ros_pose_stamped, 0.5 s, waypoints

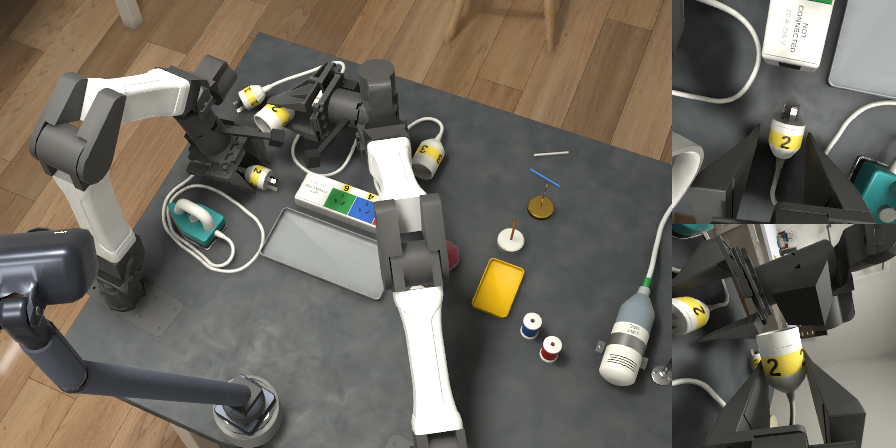R 431 232 119, -13 98 -14, 3 15 99, 45. L 356 234 21, 13 -26 -96, -98 -14 -10, 59. Camera -251 -406 1346, 39 31 -87, 54 -84 -5
right_pose: {position: {x: 0.4307, y: 0.2324, z: 0.1190}, orientation: {x: 0.033, y: -0.756, z: -0.651, w: 0.061}}
right_gripper: {position: 0.0450}
left_pose: {position: {x: 0.3557, y: 0.2341, z: 0.0207}, orientation: {x: 0.744, y: -0.652, z: 0.136, w: 0.054}}
left_gripper: {position: 0.0591}

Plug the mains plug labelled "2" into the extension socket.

right_gripper: {position: 0.0350}
left_pose: {position: {x: 0.3557, y: 0.2351, z: 0.0219}, orientation: {x: 0.743, y: -0.652, z: 0.138, w: 0.056}}
left_gripper: {position: 0.0415}
